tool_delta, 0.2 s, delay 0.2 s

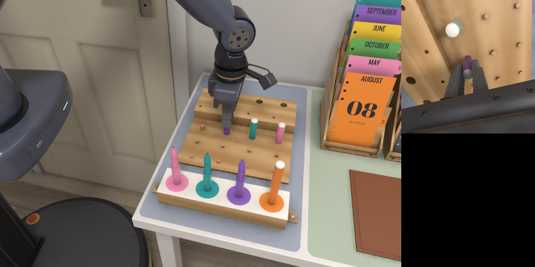R 56 493 570, 0 100 0, -26 0 -96, 15. Base. Camera 537, -1 69 73, 100 2 0

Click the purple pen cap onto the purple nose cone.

R502508435500500491485 B500500500
